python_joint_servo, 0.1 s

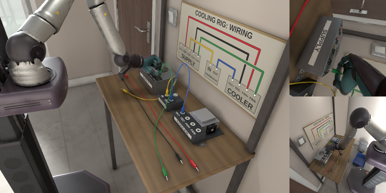R joints -44 58 -24 113 8 -51 -51, 597 170 118, 77 -39 -50, 45 89 0, 1, tips 18 35 106, 20 56 108, 6 45 62, -10 43 55, -22 42 50. Torso joints 816. Base. Camera 269 -743 660, 20 79 -58, 97 -25 0
arm.servo_j([-0.771, 1.008, -0.411, 1.973, 0.144, -0.891, -0.889])
arm.gripper.move(0.001)
arm.move_thumb(0.018, 0.035, 0.106)
arm.move_index(0.020, 0.056, 0.108)
arm.move_middle(0.006, 0.045, 0.062)
arm.move_ring(-0.010, 0.043, 0.055)
arm.move_little(-0.022, 0.042, 0.050)
torso.move(0.816)
base.move(0.000, 0.000, 0.000)

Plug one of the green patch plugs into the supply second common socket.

arm.servo_j([-0.770, 1.010, -0.411, 1.973, 0.143, -0.892, -0.888])
arm.gripper.move(0.000)
arm.move_thumb(0.020, 0.045, 0.101)
arm.move_index(0.020, 0.046, 0.102)
arm.move_ring(-0.011, 0.043, 0.055)
arm.move_little(-0.022, 0.042, 0.051)
